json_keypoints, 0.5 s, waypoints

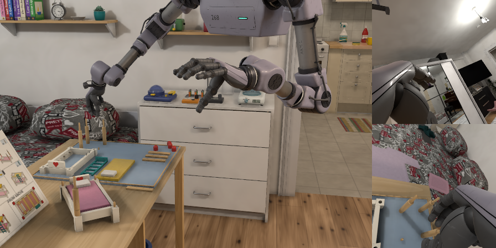R 204 -708 190, -7 12 -99, -4 -99 -12, 30, tips 15 25 124, 22 69 125, 5 69 125, -11 40 66, -27 37 59. L 476 232 478, 80 -27 -54, -57 -1 -82, 96, tips 15 12 123, 26 -105 124, 5 -106 125, -16 -106 122, -40 -102 103. Base. Camera 1130 936 679, -65 -71 -28, -74 67 0
{"right": {"points": [213.0, -723.3, 308.6, 205.3, -683.8, 192.8, 203.1, -733.0, 186.8], "thumb": [15.3, 24.6, 124.5], "index": [22.5, 69.4, 125.3], "middle": [5.0, 69.1, 125.5], "ring": [-11.3, 40.2, 66.0], "little": [-27.0, 37.4, 59.3]}, "left": {"points": [380.5, 265.1, 542.8, 443.2, 231.6, 430.1, 508.7, 233.2, 525.7], "thumb": [15.0, 12.0, 123.1], "index": [25.9, -105.5, 124.4], "middle": [5.0, -106.2, 125.3], "ring": [-16.1, -106.3, 121.7], "little": [-39.7, -102.0, 103.2]}, "base": [0.0, 0.0, 0.000]}

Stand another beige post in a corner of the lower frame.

{"right": {"points": [150.0, -758.2, 280.7, 156.5, -731.7, 161.2, 139.4, -778.3, 160.3], "thumb": [15.2, 24.7, 124.5], "index": [22.6, 69.4, 125.3], "middle": [5.0, 69.5, 125.5], "ring": [-11.5, 40.1, 65.3], "little": [-27.5, 38.2, 59.0]}, "left": {"points": [380.5, 265.2, 542.8, 443.2, 231.7, 430.0, 508.8, 233.3, 525.7]}, "base": [0.1, 0.1, 0.000]}
